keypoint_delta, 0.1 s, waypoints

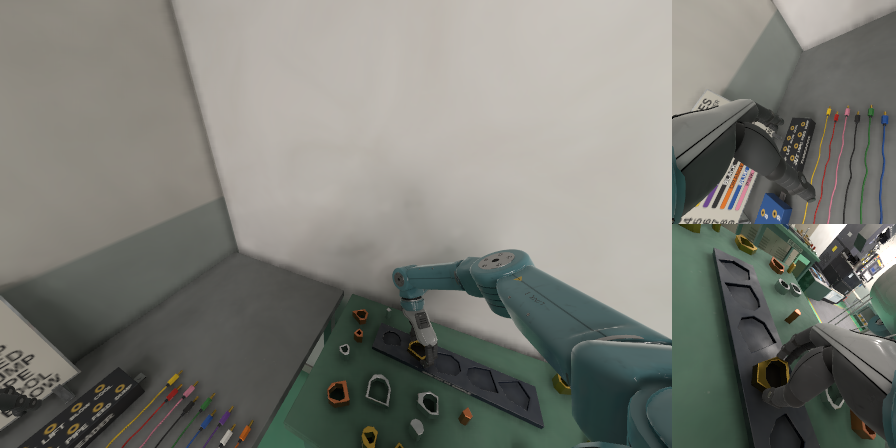R 248 655 390, 1 100 1, 22 1 -97, 49, tips 15 12 124, 24 75 125, 6 79 125. L -471 433 113, 0 100 0, 42 0 -91, 96, tips 15 12 123, 21 -106 124, 4 -106 125. Base. Head -25 30. Camera 690, 0 50 87, 100 0 0

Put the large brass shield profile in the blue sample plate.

R500502501504500486497500514t501522497i499489498m500491498 L500500500 B500500500 E501501
